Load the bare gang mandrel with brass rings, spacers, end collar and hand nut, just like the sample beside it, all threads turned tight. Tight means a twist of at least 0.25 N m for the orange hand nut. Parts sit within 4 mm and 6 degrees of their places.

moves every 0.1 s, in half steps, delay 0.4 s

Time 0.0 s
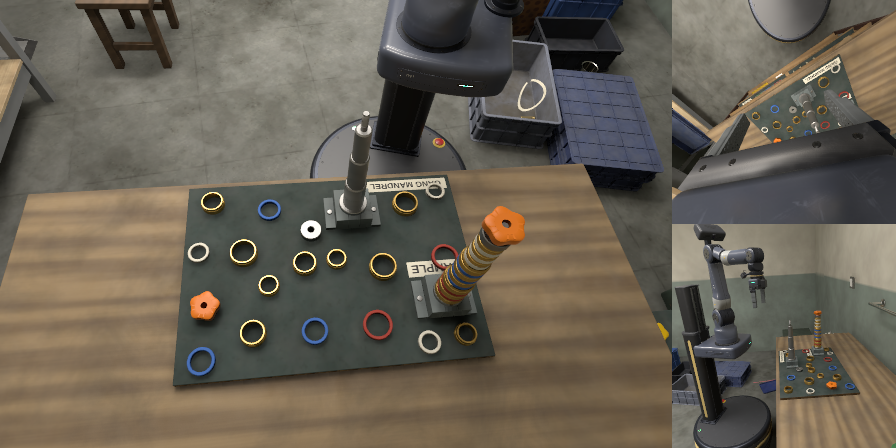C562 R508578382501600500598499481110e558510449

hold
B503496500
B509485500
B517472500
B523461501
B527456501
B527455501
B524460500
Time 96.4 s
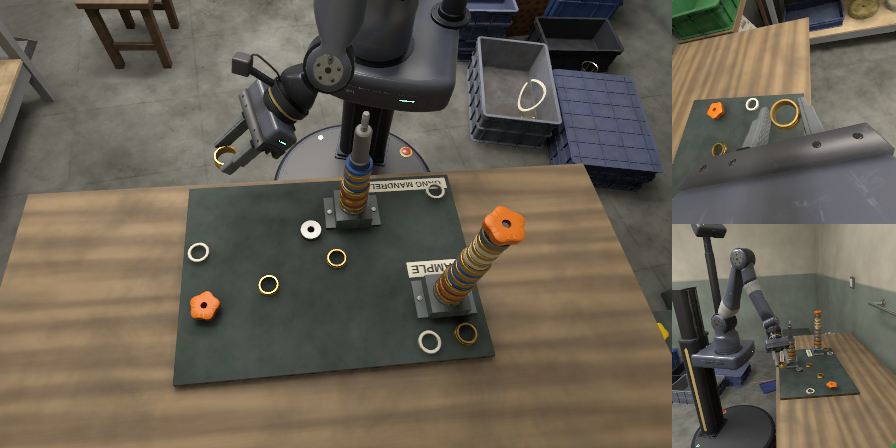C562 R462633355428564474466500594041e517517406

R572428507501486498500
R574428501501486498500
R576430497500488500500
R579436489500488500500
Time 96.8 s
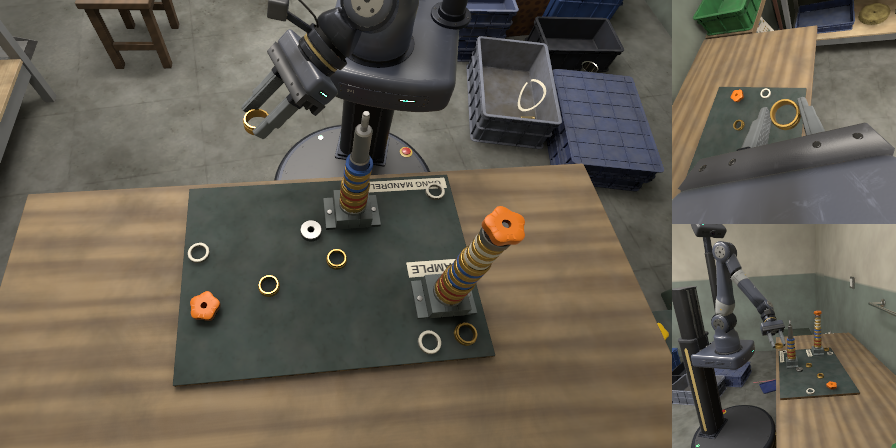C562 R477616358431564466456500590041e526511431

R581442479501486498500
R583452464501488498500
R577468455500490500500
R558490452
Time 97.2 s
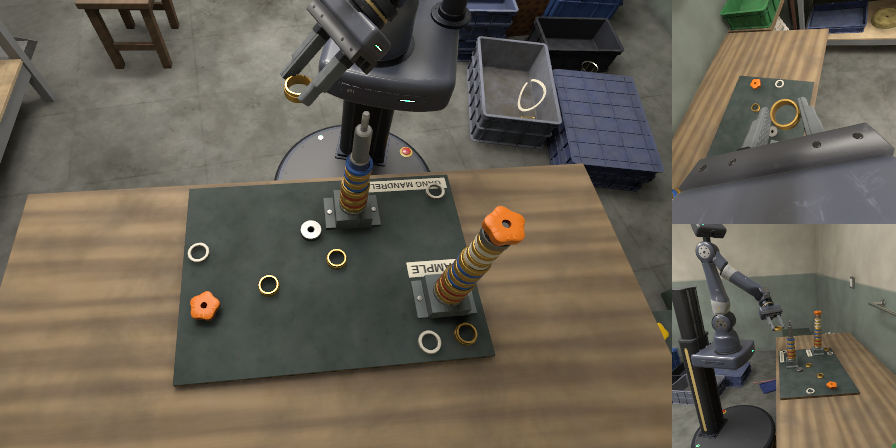C562 R494601358435564459447500585041e525511449

R533510457
R511516472
R500514486498498499500
hold
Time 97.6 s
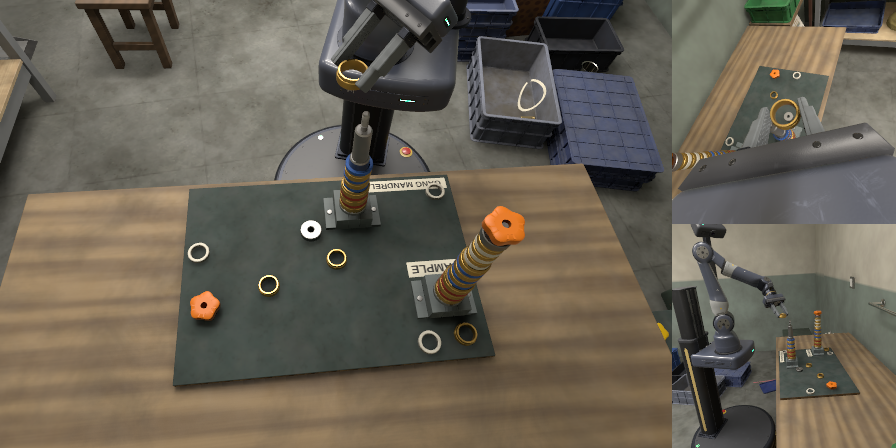C562 R511592350438564454440500580041e525510444

hold
hold
R495518497
R492538495
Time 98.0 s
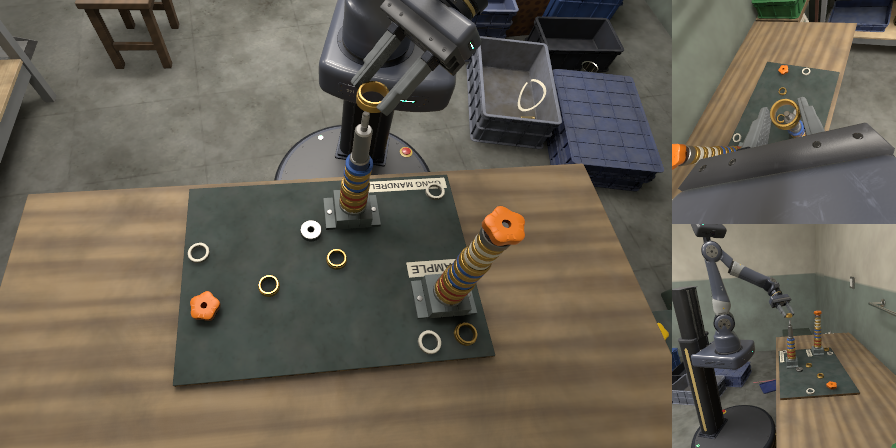C562 R514595345439564454440500580041e527510439

R494558494
R498572496
R498574499
R499568502
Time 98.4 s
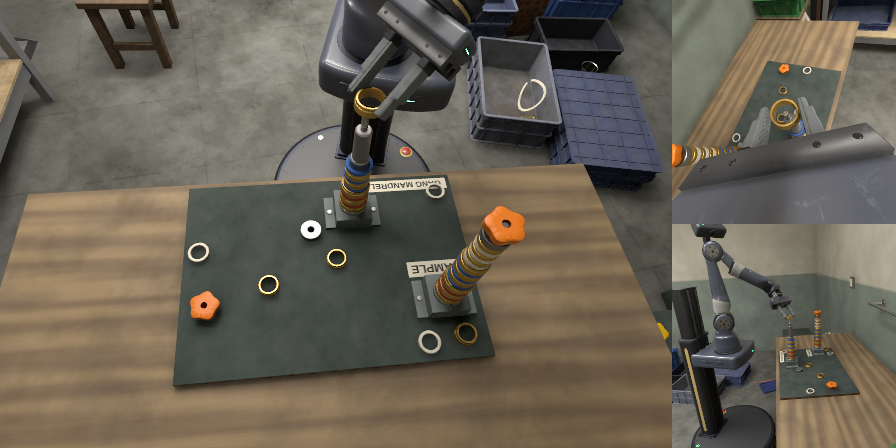C562 R513599345439564454440500580041e528510436

R500554500
R500544500
R499536502
R499528502
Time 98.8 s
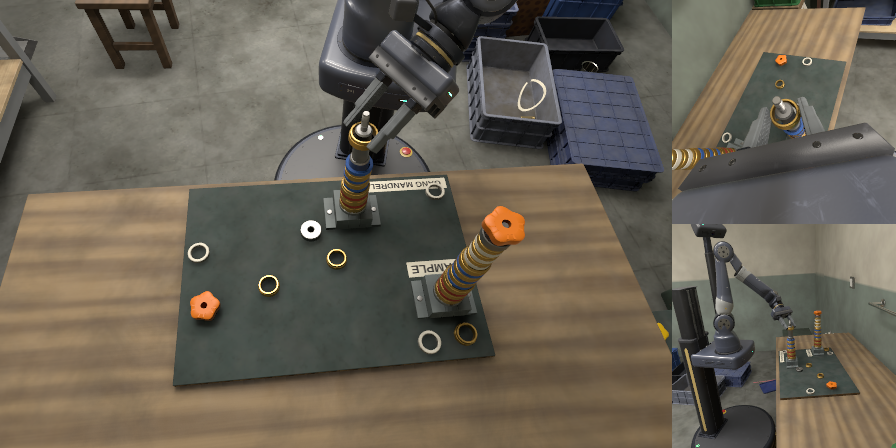C562 R512615344439564454440500580041e532512423

R500518500
R500510500500500500513
hold
hold
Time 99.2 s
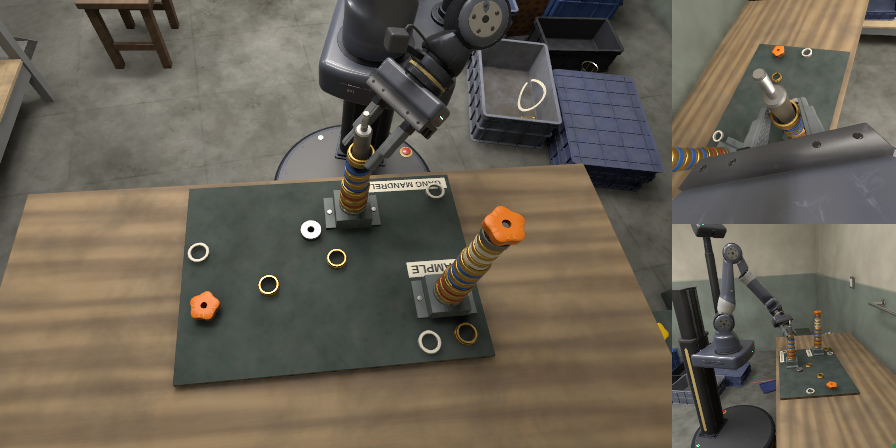C562 R512623344439564454440500580041e534513416

hold
hold
R497500501
hold
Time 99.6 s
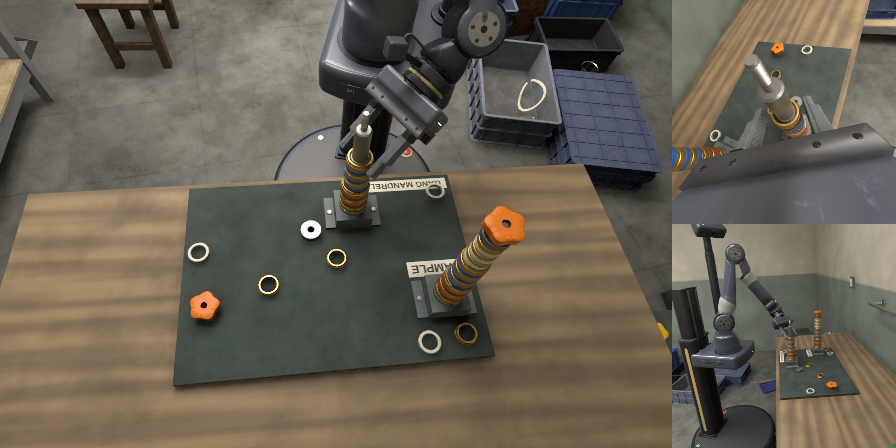C562 R512625344439564454440500580054e535514413

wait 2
R507494507
R519492515
R541494525500498500500
R565502536500496500495
R582524535500486500500
R588548527501474498500
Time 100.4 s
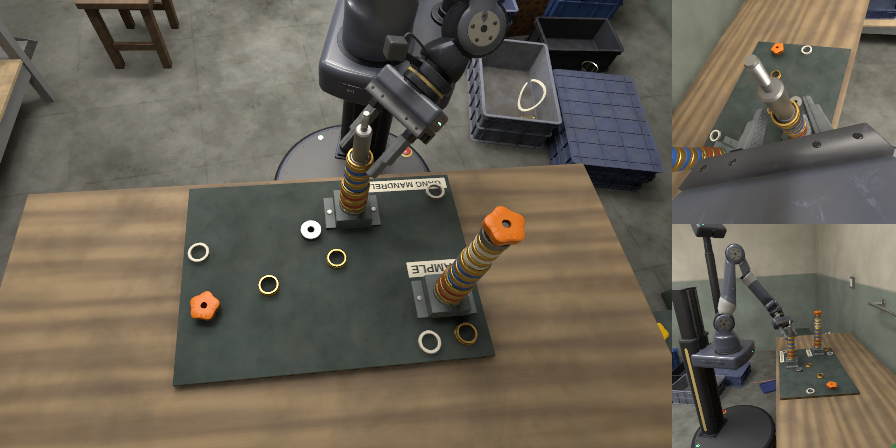C562 R514624345439564454440500580054e535514415

R592562520501462498500
R587568517500458500500
R582576513500458500500
R574582511501460498500
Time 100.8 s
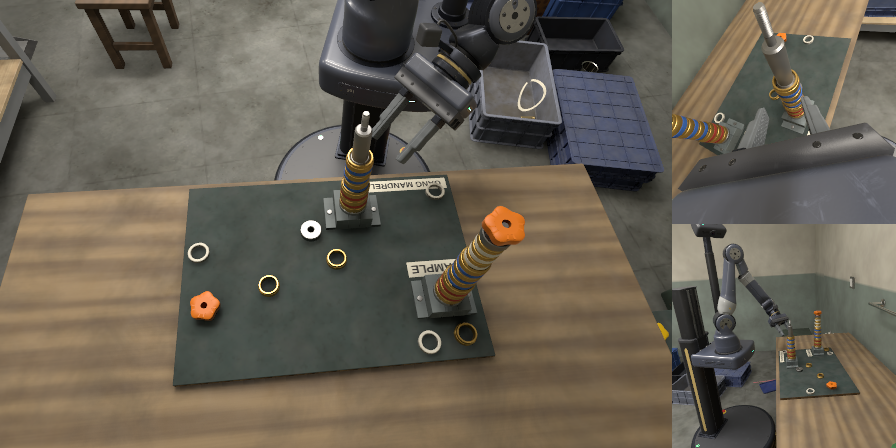C562 R529627352442564449434500575049e543515414

R552576508502472497500
R533564505501482498500
R513542502
R503524502501496498500
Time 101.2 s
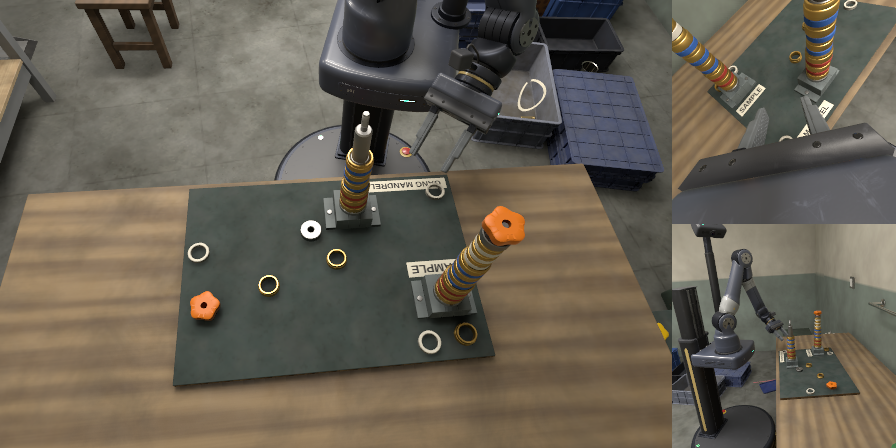C562 R547642355459563434415499552049e561524405

R499510502
hold
hold
hold
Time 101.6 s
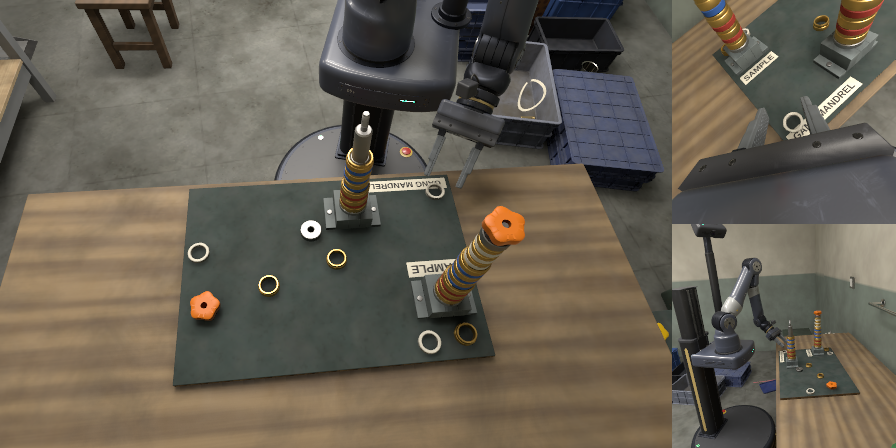C562 R553653356467564430409499542049e570531399

R496514502
R492530504
R494536506
R495532504
R496524502
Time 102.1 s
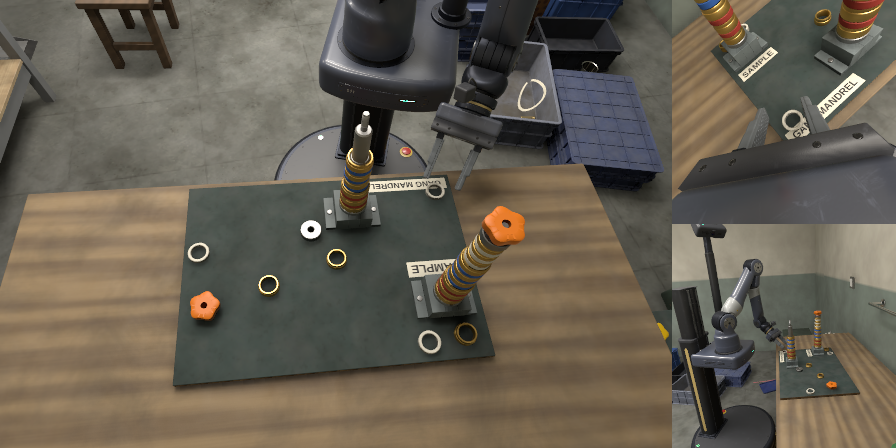C562 R553655356468564430409500542049e571533397

R497514501
hold
hold
R499500502500500500475
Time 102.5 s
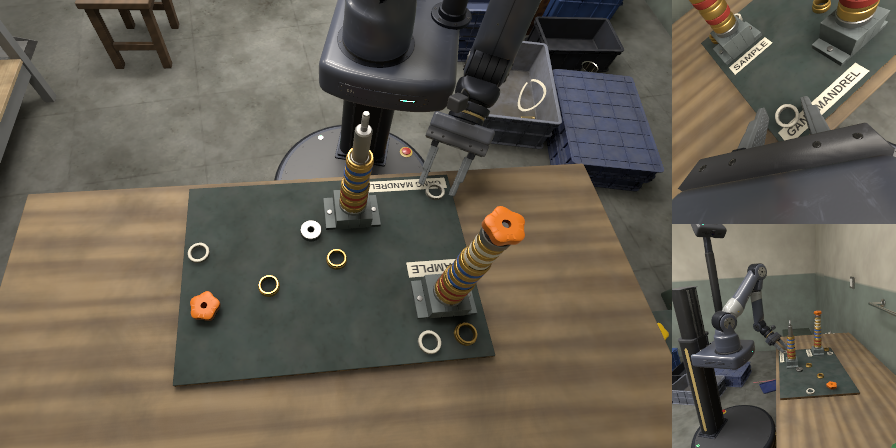C562 R552662357468564431409500542049e576539393

hold
hold
hold
hold
